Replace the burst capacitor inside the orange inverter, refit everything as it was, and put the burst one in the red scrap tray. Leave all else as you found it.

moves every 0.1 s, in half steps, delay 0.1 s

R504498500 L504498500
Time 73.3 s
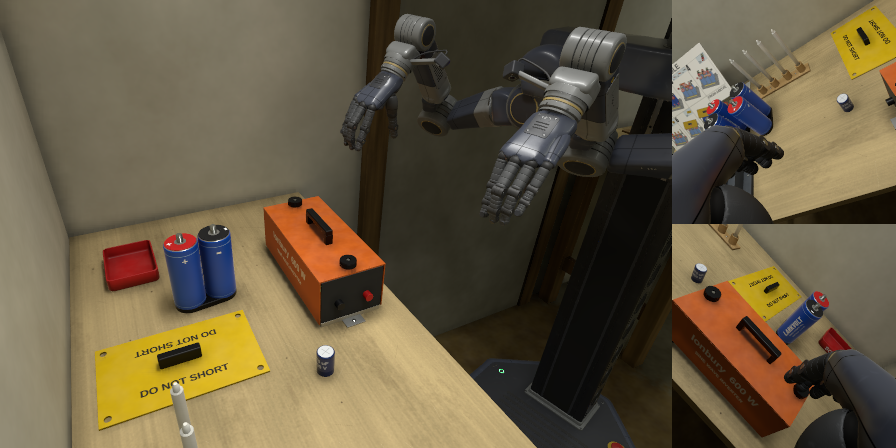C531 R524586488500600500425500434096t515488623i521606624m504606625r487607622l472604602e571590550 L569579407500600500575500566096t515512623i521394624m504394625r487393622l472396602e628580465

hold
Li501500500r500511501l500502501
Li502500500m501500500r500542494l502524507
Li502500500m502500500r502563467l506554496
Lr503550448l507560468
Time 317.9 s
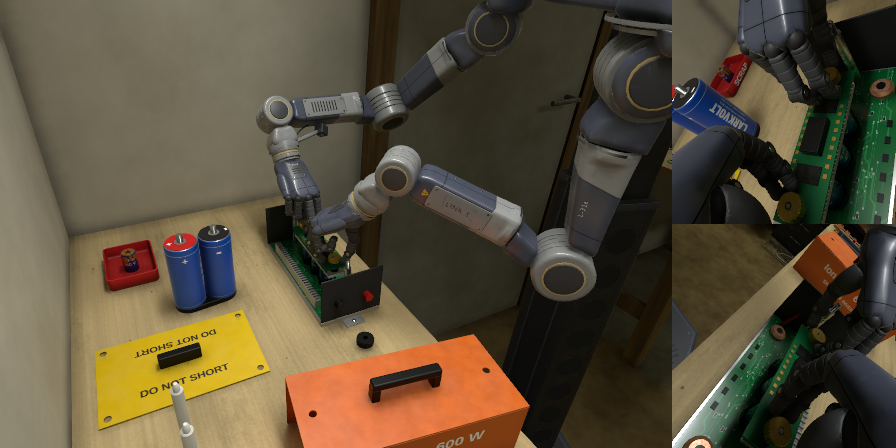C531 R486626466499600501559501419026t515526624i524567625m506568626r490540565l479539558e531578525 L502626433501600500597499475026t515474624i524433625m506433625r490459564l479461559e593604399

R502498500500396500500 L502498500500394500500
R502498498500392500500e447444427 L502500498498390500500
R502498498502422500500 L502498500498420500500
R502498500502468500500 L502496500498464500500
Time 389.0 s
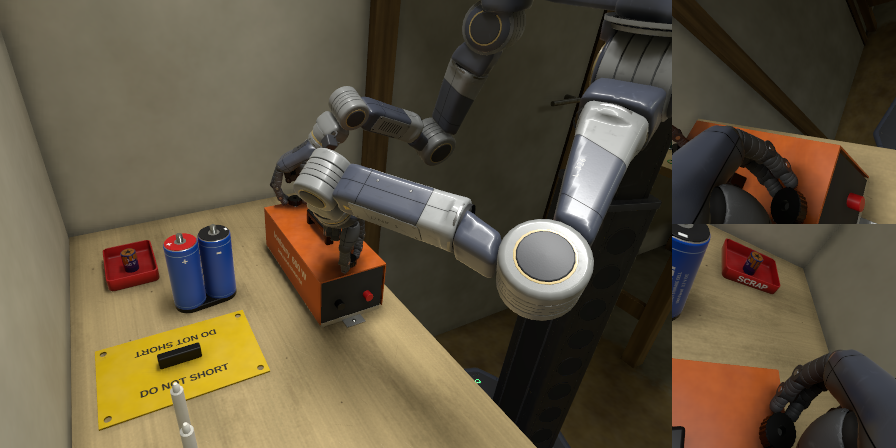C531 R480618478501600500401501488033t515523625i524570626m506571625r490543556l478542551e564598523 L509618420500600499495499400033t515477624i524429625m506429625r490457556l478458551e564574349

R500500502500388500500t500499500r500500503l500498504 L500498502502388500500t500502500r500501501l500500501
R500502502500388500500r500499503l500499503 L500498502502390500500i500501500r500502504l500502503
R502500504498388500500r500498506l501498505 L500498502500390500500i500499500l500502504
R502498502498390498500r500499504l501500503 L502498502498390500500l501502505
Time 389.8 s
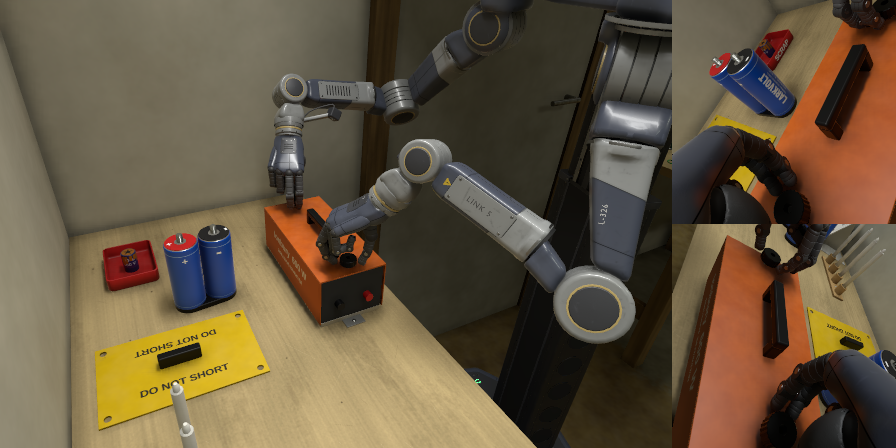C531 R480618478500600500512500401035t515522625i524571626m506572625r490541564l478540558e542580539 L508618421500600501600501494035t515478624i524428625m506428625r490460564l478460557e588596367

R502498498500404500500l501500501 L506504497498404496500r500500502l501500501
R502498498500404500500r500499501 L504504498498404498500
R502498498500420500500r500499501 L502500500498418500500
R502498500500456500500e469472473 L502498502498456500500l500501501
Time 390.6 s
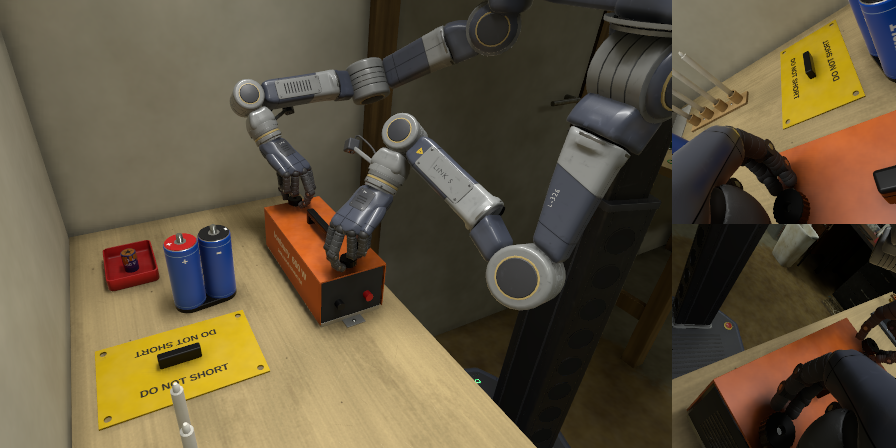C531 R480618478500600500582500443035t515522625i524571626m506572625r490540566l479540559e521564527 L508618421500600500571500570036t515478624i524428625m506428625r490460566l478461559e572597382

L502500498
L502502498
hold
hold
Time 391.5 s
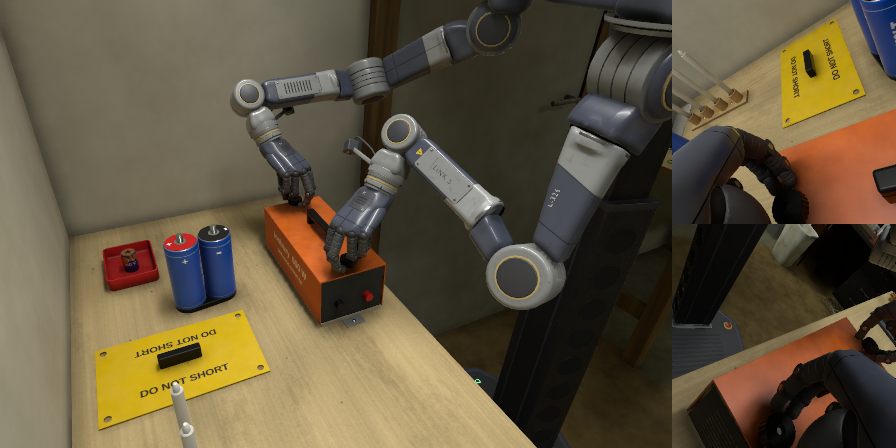C531 R479618478500600500582500442032t515523625i524570626m506571625r490540566l479540559e521564527 L508618421500600500571500571033t515477624i524430625m506429625r490460566l478461559e572597382

Rt500505500m500496500 Lt500495500i500504500m500505500
Rt500505499i499496499m500499500 L502500500t501489497i499505498m500504498r500500499
Rt503525492i498487496m500490496r500500498l500500499 Lt503471490i498513496m500512495r500500497l501499498
R502498498500502500500t504535486i497481494m499485494r500500497l500500497 L502500500500502500500t505460481i497519492m499517491
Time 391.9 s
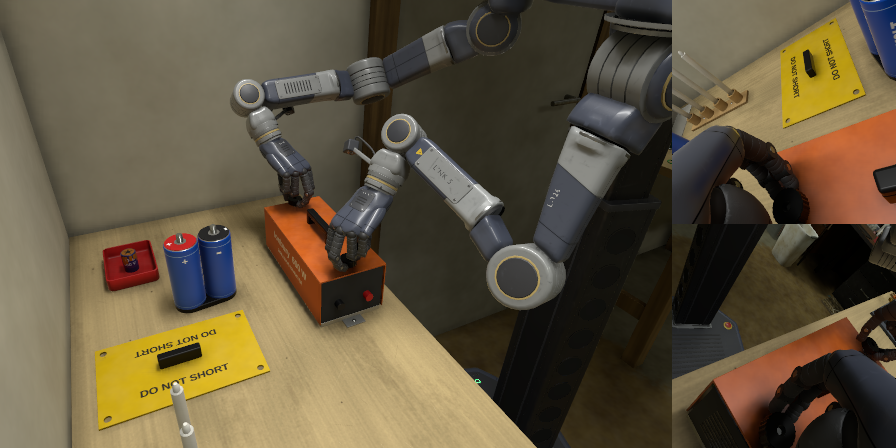C531 R479618478500600500582500442025t515527624i524567626m506567625r490540566l479540559e521564527 L508618421500600500571500570024t515473624i524434625m506434625r490460565l479461559e572597382

R504498498500534502500t503528490i498485496m499489496 L502498498500534500500t504462482i497519493m499517492r500500497l501499497e522502478
R504498498500572502500t503525491r500500497l501500498 L502498498500572500500t504462483i497520493m500518492r500500497
R504498498498592500500t503526491m500489496r500500497l501501498 L502496498500592500500t504463483m501517493r500500497l500500498e577512463
R504498498498596500500t503520494i498489497m500492498r500500497l501501498 L502496498500598500500t503467486i498518494m500515494r500500497l500500498e569504460
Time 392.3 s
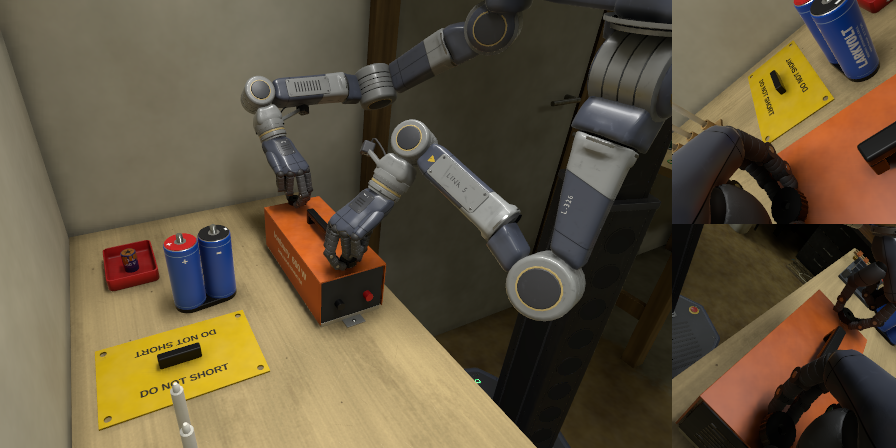C531 R480618478500600500548500412023t514528624i525566626m505566624r490540562l479540556e530572535 L508619421501600500595499533023t515472624i523434625m506434624r490460561l479460556e582599377

R502498498500598500500t503519494m500493498r500500497l500500498 L500498498500598502500t502471489i499515496m499513495r500500497l500500498e545490446
R502500498500602500500t503517495i498490497m500494498r500500497l500500498 L500498500502602502500t502475491i499513496m500511496l500499498
R502500498500604500500t502513497i498492498m501496499l500500498 L502498498502604500500t502480494i499510498m501508498r500499498l500499498
R502500498500604500500t501510498i498494499m501497499r500501498l500501498e581552491 L502498500500606500500t502484495i498508498m500506498l500499498
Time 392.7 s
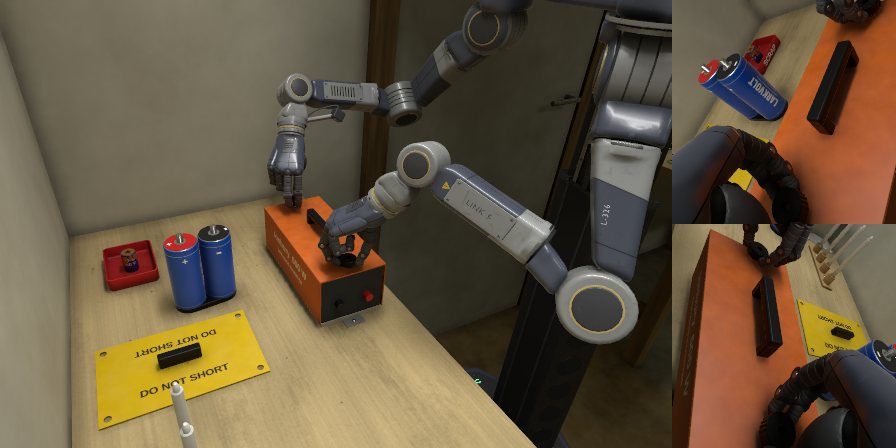C531 R480618478500600500474500403024t515527624i525566626m506567625r491540558l479540553e549584539 L508618421500600500591499458024t515472624i525434625m506434625r490460558l479459553e587593361

R502500498500606500500i498494498 L502500500500606500500t501487496i498507498m500506498r500499498l500499498
R502500500500608500500t502512497r499501499l500501499 L502500500502608500500t501489497i499506498m500505498r499499499
R502500500500610500500t502512497r499501499l500501499 L502498500502610498500t501488497i499507498m500506498r499499499
R502500500500612500500t503514496i499493498 L502500500500612498500t502479494i498511497m500509497r499498500
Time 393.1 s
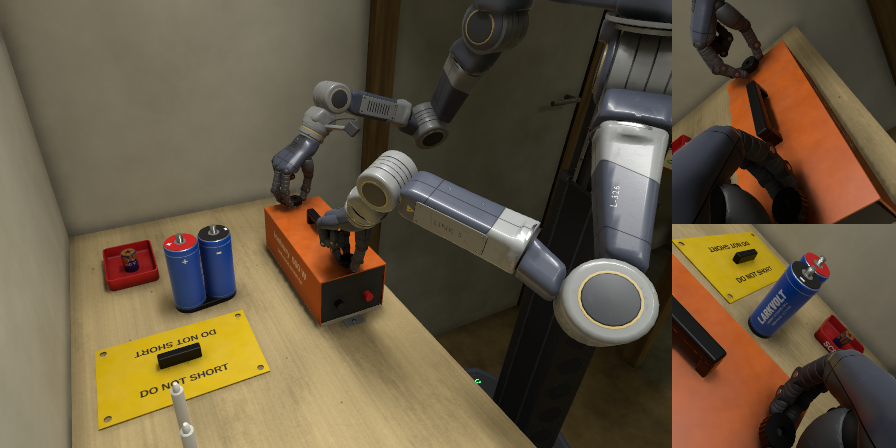C531 R480618478500600500412500453025t514526625i524566625m507567625r490541557l478542551e563595529 L508619421500600499531499405025t515473624i524434625m506433625r490458556l478458551e573578347

R502500500500614500500t503519495i499490498m499494498r500502499e493520444 L502500500500616500500t503470489i497516495m500514494
R502500500502616500500t503522493i499489497m499492497 L504498500502618500500t503469488i498517495m500515494r500499500
R502500500502616500500t504523493i498488497m499491497 L502498502500618498500t503471489
R502498500502592500500t504521494m500492497 L502498502500590500500t503472489i498516495m499514494r500500499
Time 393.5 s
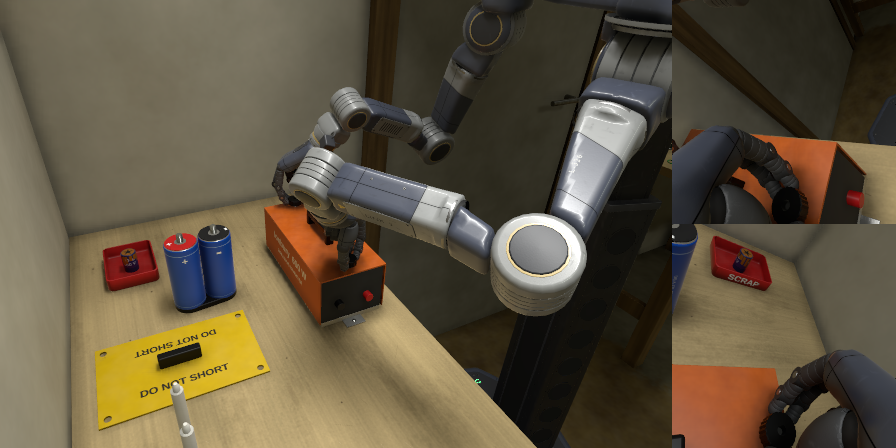C531 R480618478500600499407500537024t514527624i524566626m506567625r490543556l478542551e558598518 L508619421500600499446500416023t514472624i525435625m507434625r490457556l478458551e551568354

R502496500502546500500i498489497 L504498500502542500500t503474491i497513496m499512495
Rt503519494i498490497m500493497 L504496500500510500500t502479494i497510497m499509497
Rt503517495i498491497m500494498 Lt502483495i498509497m500507497
R502498500t503513497i499493498m500496499 Lt501485496i499508498m500506498
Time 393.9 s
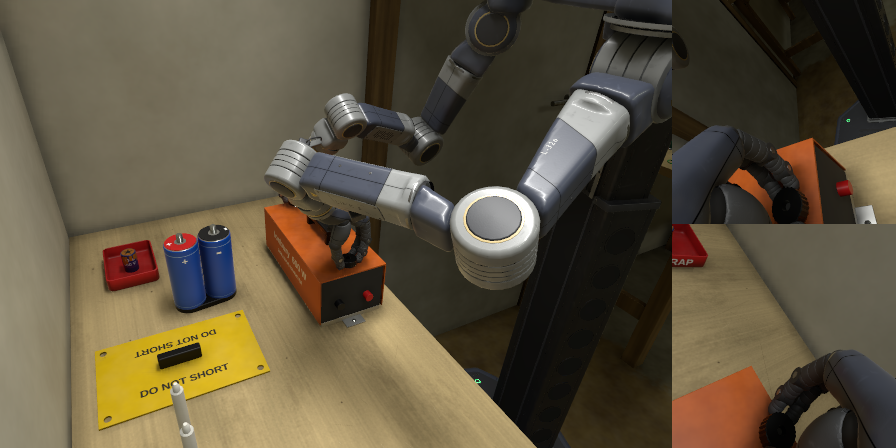C531 R480618478499600500417500555024t514527624i524566626m506567625r490543556l478542551e554597516 L508618421500600500431500427024t515473624i524434625m505434625r490457556l478458551e547566358

Rt502510497i499494498m500497499 Lt501487496i499507498m501505498
Rt502511497
R502496502 L504496502t502484496i498508498m500507498
Rt503515496i499492498m500495498 Lt502479494i498511497m500510497
Rt503520494i498490497m500493497 Lt503475492i498513496m500511496
Ri498489497 Lt503476492i498512496
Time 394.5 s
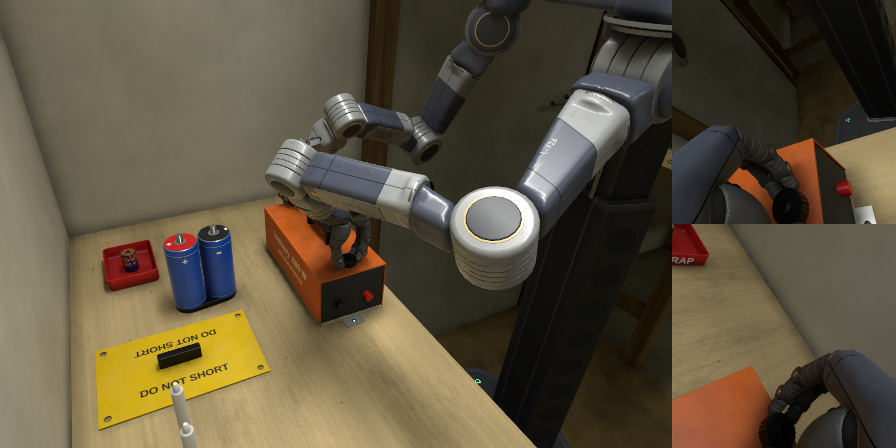C531 R480618478500600500416500555024t515527624i524566625m506566625r490543556l478542551e553596516 L508618421500600500432500427024t515473624i524435625m506434625r490457556l478458551e547566358

L504496502t502478493i498511497m500509496
Rt502516496i499491498m500494498 Lt502483495i499508497m500507497
R504496502500496500500t501506498i500497499m500498499e497496508 L504496502500498500500t501493498i500503499m500503499
R504496502500488500500t500499500i500501500m500501500 L504496502500488500500t500501500i500499500m500499500
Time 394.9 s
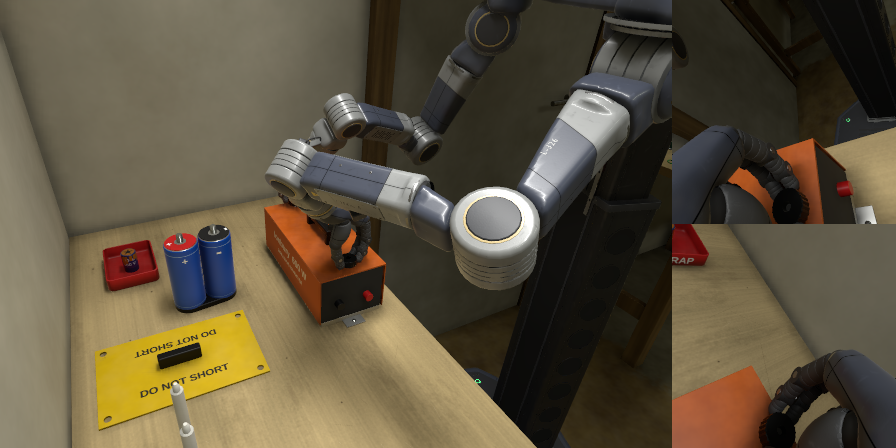C531 R480618478500600500416500554025t515527624i524566626m506567625r490543556l478542551e553596517 L508618421500600500432500427025t515474624i524434625m506434625r490457556l478458551e547566357

R502498502500450500500t500498500i500502500m500502500 L504496500500450502500t500501500i500498500m500498500e537516470
R504498502500408500500t499497500i499503500m500504500 L504496500500410502500t500502500i500496500m500496500
R506498501500390500500t499497500i500504500m500504500e556506539 L506498499500390500500t500503500i500496500m500495500e594546455
R504498500500386500500m500502500 L504500500500386500500
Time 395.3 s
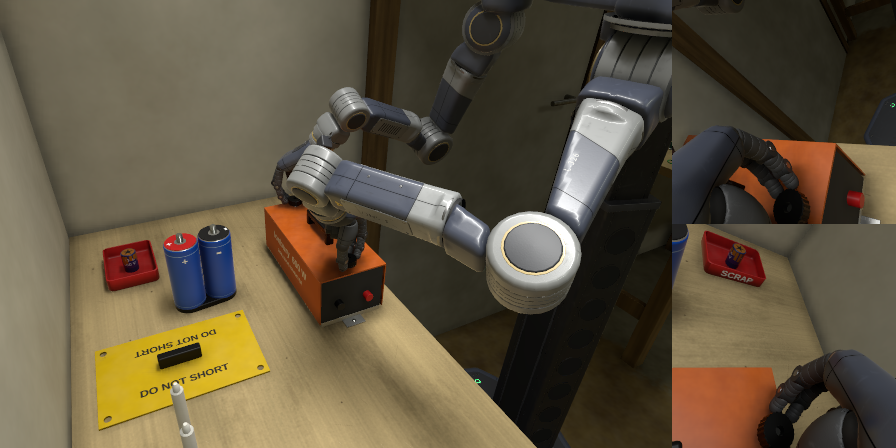C531 R480618478500600500400500499032t515523624i524570626m506570625r490543556l478542551e563598523 L509618421500600499484500401032t514477624i524431625m506430625r490457556l478458551e561573349

R500500500500386500500 L500500500500386500500i500498500r500501502l500501501
R500502500498388500500i500502500r500499502l500499501 L500500502500388500500t501501500r500503503l501503503
R500500502498388500500i500501500r500500504l501497503 L500498502500390500500t501500500r500502506l500501504
R500498502498390500500m500501501r500499503l500499504 L500498502500390500500i499499500r500501504l500501503
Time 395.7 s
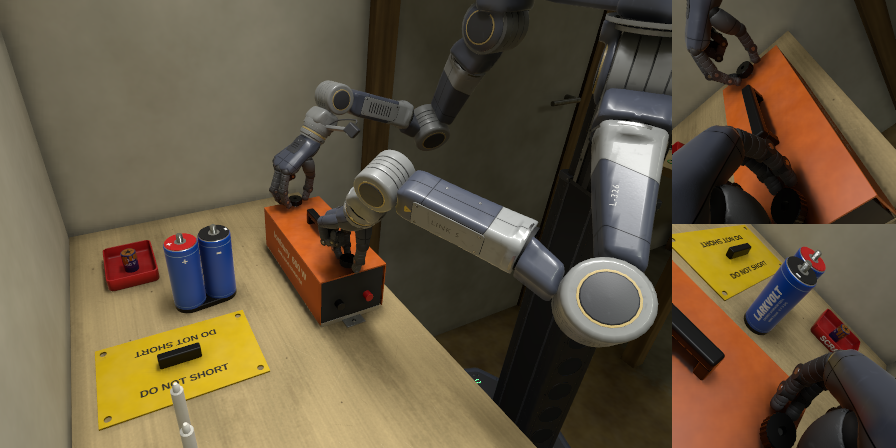C531 R480618478500600501435501424035t515522624i524572626m506571625r490542558l478541552e558591536 L509618421500600500563499423035t515478624i524429625m506428625r490460559l478461554e580584350

R502498502498390500500r500498506l500499503 L502498500500390500500l500499504
R502498500498390500500r500498505l500501504 L502500500498390500500r500500502l501501504
R502496498500394500500r500499505l501499504 L502502498498394500500r500500502l501501504
R502498498500398500500r500500502l501499504e408436478 L502502498498400500500r500500502e479530580
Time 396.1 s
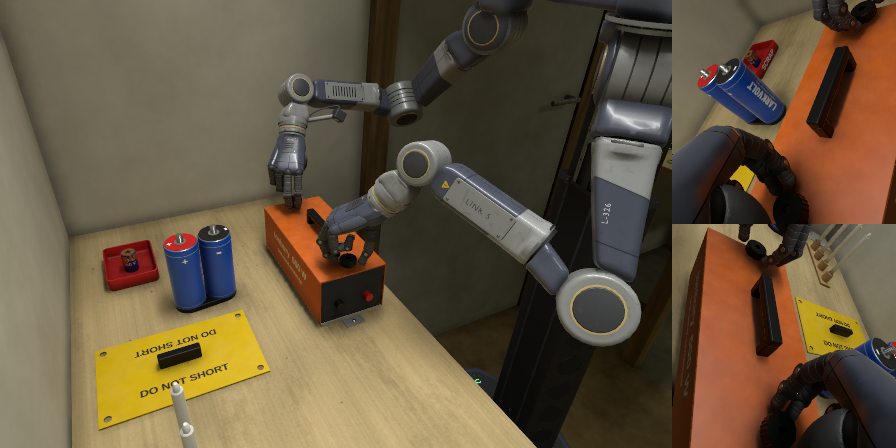C531 R480618478499600500502500400035t515522624i524572626m506572626r490540564l478540556e545581540 L508618422500600501599500484036t515478624i523428625m506428625r490460563l478461558e587595364

R502498500500402500500r500500502 L504504496498402498500r500500502
R500498500500404500500r500500501 L504504498498402498500r500500502e424494545
R502498498500408500500 L504502500498406498500r500500502
R502498498500438500500m501500500 L504500500498436498500
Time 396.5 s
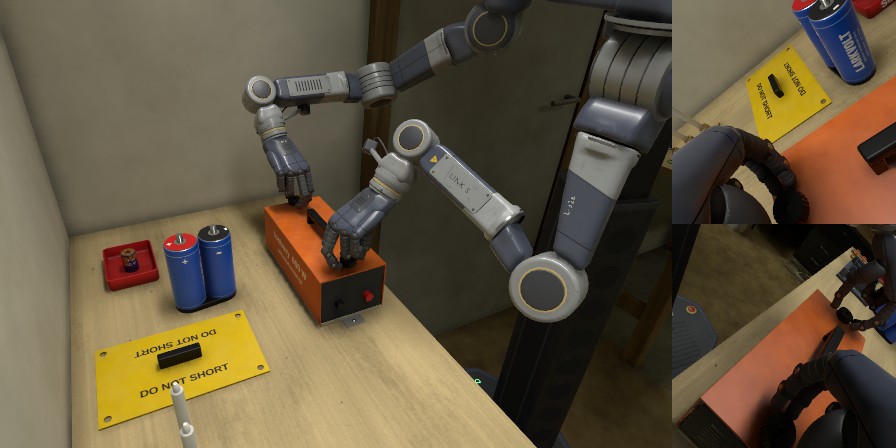C531 R480618478500600500575500434035t515522624i524572626m506572626r490540566l479539560e523566530 L508618421500600501578500562036t515478624i523428625m506428625r490460566l479461560e574597380

R502498498500476500500
L504498500498496500500
hold
hold
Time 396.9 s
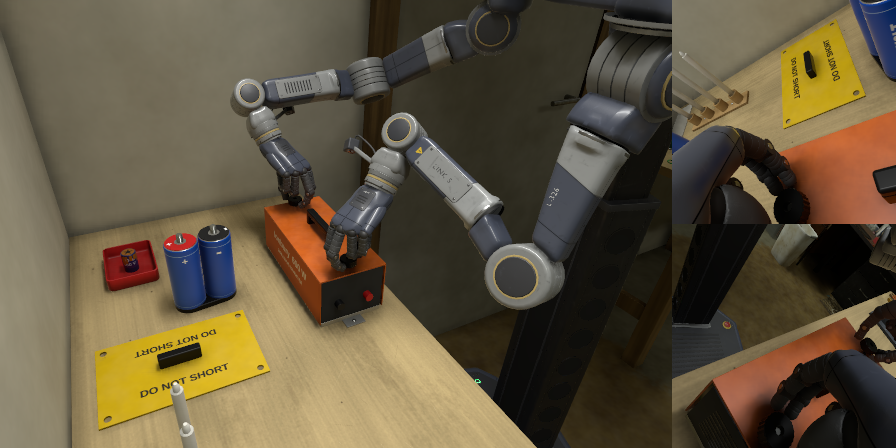C531 R480618478500600499582500442035t515522624i524572626m507572626r490540566l479539560e521564527 L509618421500600500571500570036t515478624i523428625m506428625r490460566l479461560e571597382

R502500500
L500502498
R502502500
L502502498
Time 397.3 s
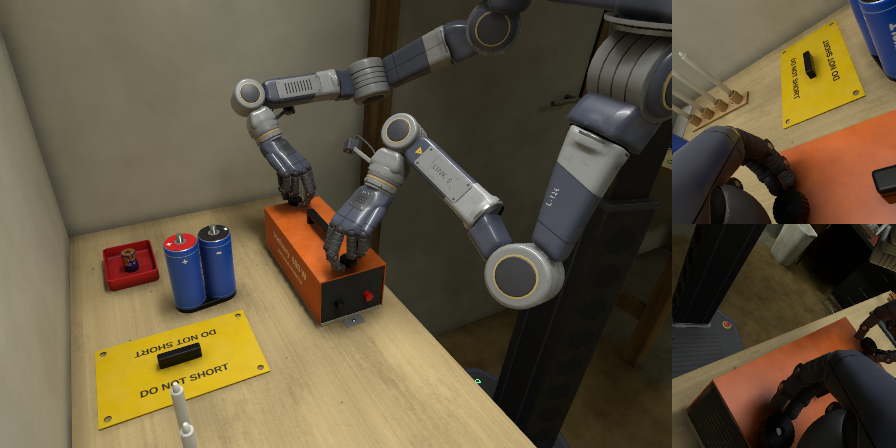C531 R479618478500600500581500442035t515522624i524572626m507572626r490540566l479539560e521564527 L508618421500600500571500570036t515478624i523428625m506428625r490460566l479461560e571597382

hold
hold
Rt500503500i499496500m500497500 Lt500497500i500502500m500502500
Rt500505500i499494500m500494500 Lt500495500i500504500m500505500
Rt500505500i500494500m500494500 Lt500495500i500504500
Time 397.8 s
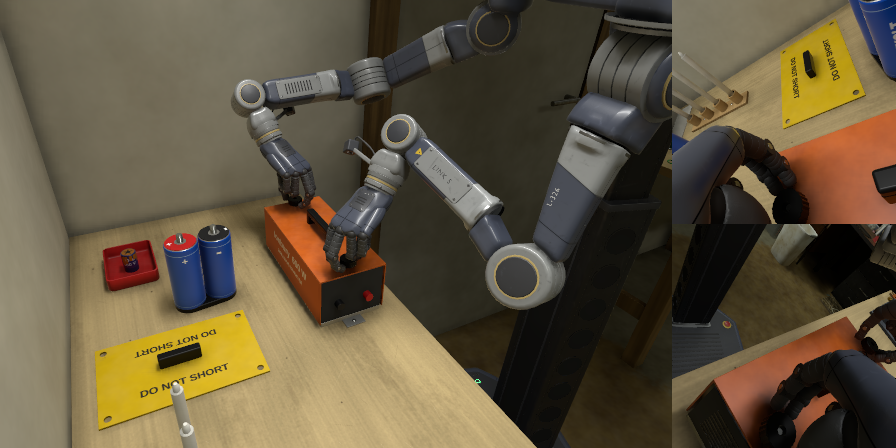C531 R479618478500600500581500442032t515523624i524570626m507570626r490540566l479539560e521564527 L508618421500600500571500570033t515477624i523429625m506429625r490460566l479461560e571597382

Rt500505500 Lt500498500i500504500m500505500
Rt502514497i499492498m499493497r500500499l500500499 Lt500495499i500502500m500502500
Rt504531489i498485495m499485493r500500497l500500497 Lt502472491i499512497m499512495r500500498l500499498
R502498500500502500500t505537484i497481493m499482491 L502498500500502500500t505455477i498521492m499521489r500500497l501500497
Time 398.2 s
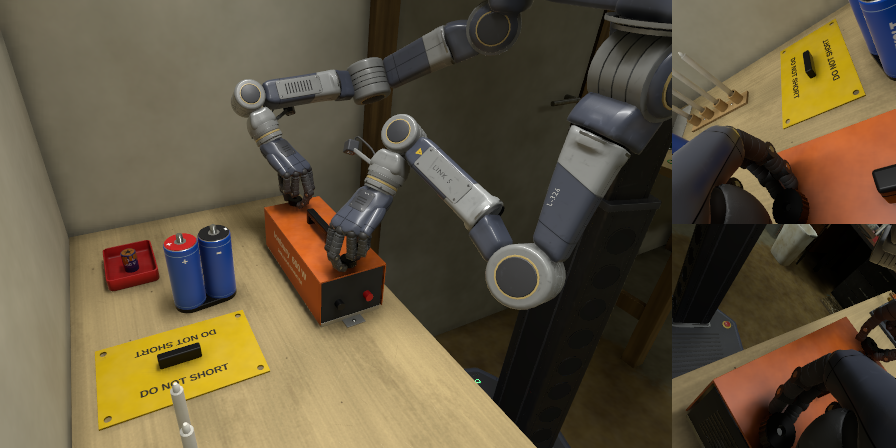C531 R480618478500600500581500442026t515526625i524567626m507567626r490540566l479539559e521564527 L508618421500600500571500570028t515475625i523433625m506433626r490460566l479461560e571597382

R504498498500532500500t504530488i498484495m499485494r500500497l501500497 L502498498500532500500t506454475i497522491m499522488r500500497l501500497
R504498498500572500500t503528490r500500497l501501497e544532546 L502498498502572500500t505457479i497521492m499522490r500500497l501499497e561512464
R504496498500592500500t502524492i498486496m500487496r500500497 L502496498502592500500t505461482i497518494m499519492r500500497l501499497
R504496498500596500500t502520494i498489497m500490497r500500497l500500498 L502496498500598500500t504465485i497516494m499517493r500500497e571504459
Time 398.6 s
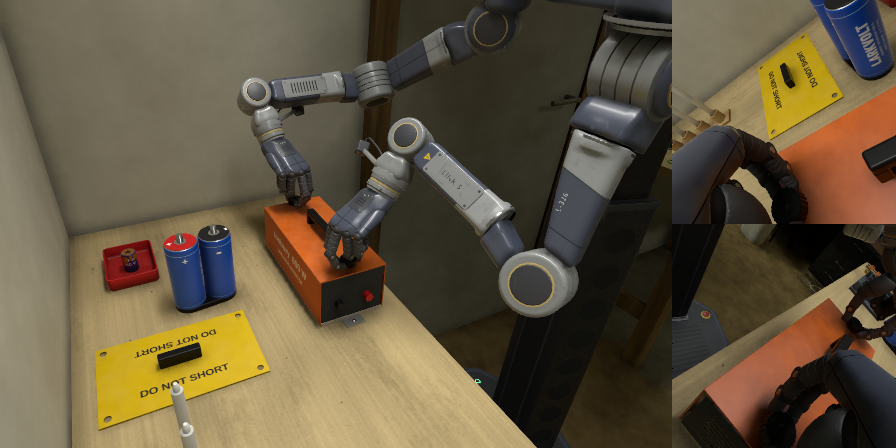C531 R480618478500600500556500417023t515528624i525565625m505566625r490540561l479540555e530571535 L508619421501600500591499541023t515472624i524435625m506434624r490460562l479460556e582599377

R502498498500598500500t502515496i498492498m500492498r500500497l500500498 L502496498500600502500t503472489i497512496m500513495r500500497l500500498e545490444
R502498500500602500500t502512497i498494498m500494498l500500498 L502498498502602502500t502480494i498508498m500510497r500499497l500500498
R502498500500604500500t501508498i498495499m500496498r500501498l500501498 L502498498502604502500t501487496i500505499m501507498l500500498
R502498500500606500500t501506499i499496499 L502498500500606500500t500489497i500505499m501506498r500499498l500499498
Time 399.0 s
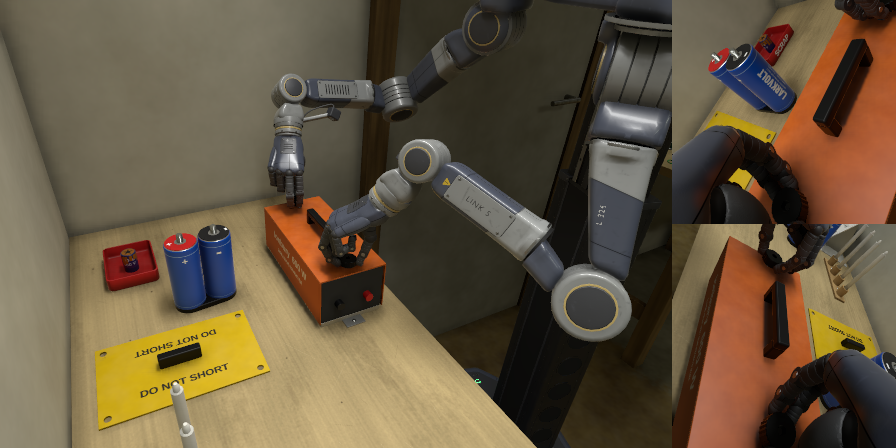C531 R480618478500600500484500401025t515527624i524566626m506567626r490540558l479540552e549583540 L508619421501600500594499467024t516472624i523434625m506433625r490459558l479460553e587594361

R502498500500606500500t501507498i499495498r499502500l500501500 L502500500500606500500
R502498500500606500500t502512497i499492498m500493498r499502500 L502500500502608500500t500486496i499507498m500508497r500499499
R502498500500608502500t502517496i499491498m500492498r499501499l500501500 L502498500502610498500t501479494i498510497m499511496l500499500
R502498500500612502500t503525492i498487496m500488495r500501499 L502498500500612498500t502474491i498513496m499514495r499499499
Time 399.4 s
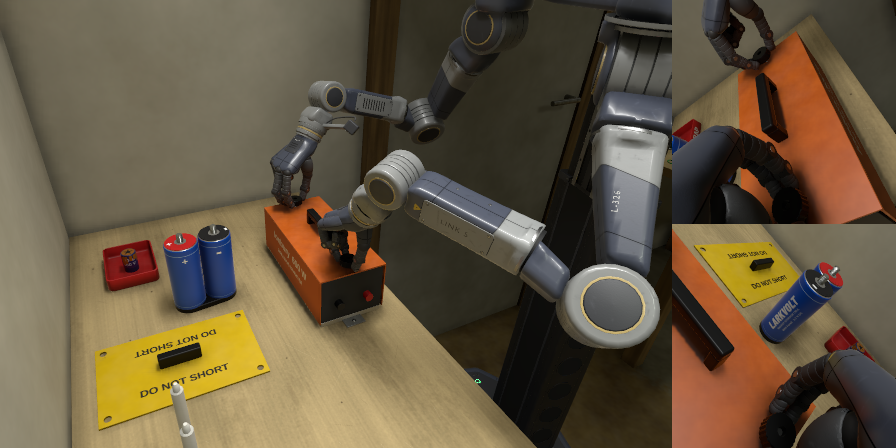C531 R480618478500600500417500444025t514526624i524566625m506566625r490542558l478541552e563595531 L508619421500600499541499409024t515472624i524434625m506433625r490459557l478459551e573579348

R502498500502616500500t503527491i498487496m500487495r500501499e493520442 L502498500502616500500t502471489i498514495m500515494r499499499
R502498500502618500500t503523493i498488497m500489496r500501499l500500499 L502498500502618500500t502472490i498514496m500515494
R502498502502618500500t503520494i498489497m500490496e428488460 L502498502500618500500
R502496500500590500500t503517495i498491497m500491497 L502496502500590500500t503473490i498513496m500514494
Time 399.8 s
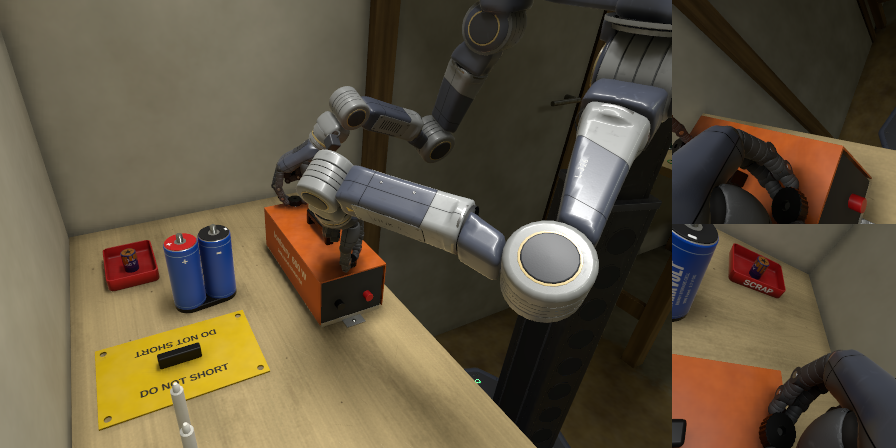C531 R480618478500600500401500516024t514527624i524565626m507566626r490543557l478542551e561598521 L508619421500600500466500406023t515472624i524434625m506433625r490458556l478458551e557570351

R502496500502544500500t502514497i498492498m500493498 L502496502502542500500t502475491i498511496m500513495
Rt502512497i499494498m500494498 Lt502479493i498510497m500511496
Rt502511497m500495498 Lt501481494i498509497m499510496
Rt502510497i499495498 Lt501482495i498508498m500509497
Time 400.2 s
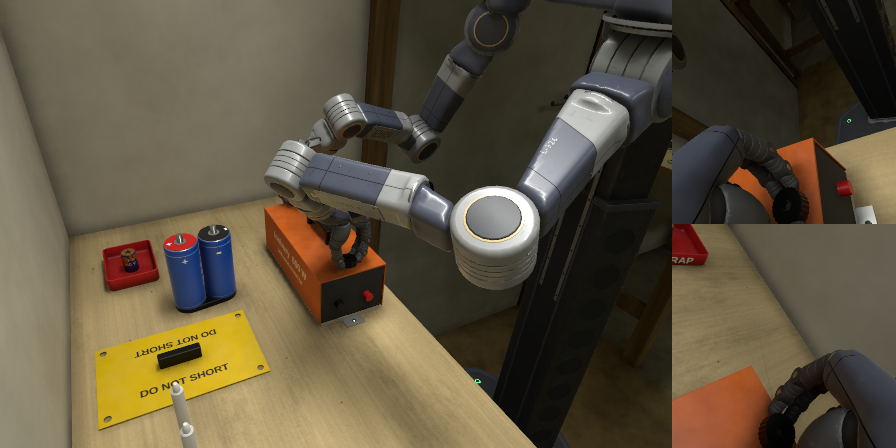C531 R479618478500600500417500555025t514526625i524565626m507566626r490543556l478542551e553596517 L508619421501600501432501427024t516472624i524434625m506434625r490458556l478458551e547566357

Rt502510498
Rt502514496i498492498m499493497 Li499508498
R504494500t503522494i498488497m499490496l501500501 L506494501
Rt503527491i498486496m499487495
Rt503526492 L506496501500502500500
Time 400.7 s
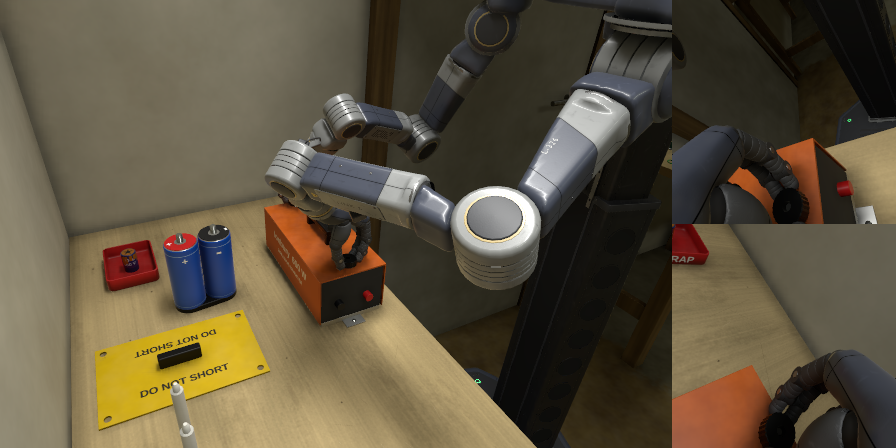C531 R480618478500600500416500555024t515527624i524565626m506566625r490543556l478542551e552596517 L508618421500600500432500427024t515473624i524434625m507434625r490458556l478458551e547566357

Rt503523493i498488496m500489496 Lt501482495i499507498
Rt503520494i497489497m500490496l500500499 Lt500483495i499506498m500508497
Rt502515496i498492498m500492497 L504494502t500485496i499505498m500506497
R504494500500498502500t501507499i499496499m500497499l500501500 L504494502500496500500t500494499i499502500m500503499
